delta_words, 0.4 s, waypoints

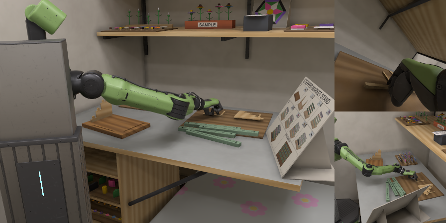R 246 542 1646, 47 84 27, 74 -54 41, 0, tips 21 44 80, 17 53 126, 6 43 74, -10 40 66. Base. Camera 559, -1 30 95, 100 3 0

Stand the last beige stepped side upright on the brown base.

R left 30 down 1 near 28 cw 5 tipright 1t500500500i501493498m500500500r500500500 B500500500
